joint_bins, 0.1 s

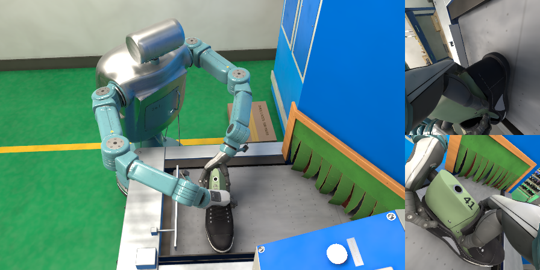R joints 117 34 -101 51 131 -63 -36, 712 -215 96, -17 16 -97, 67 74 0, 61, tips 17 8 124, 21 85 125, 5 84 124. L joints 109 0 -93 57 124 -46 -130, 661 -163 87, 62 -56 -56, 77 55 31, 66, tips 19 -8 127, 20 -93 128, 4 -86 126. Torso joints 90. Camera 1135 -699 1135, -49 49 -73, 73 69 -3

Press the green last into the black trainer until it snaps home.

128 127 129 125 128 126 127 124 128 128 128 128 128 128 128 128 128 128 125 129 123 129 124 124 136 128 128 128 128 128 128 128 128 128 128
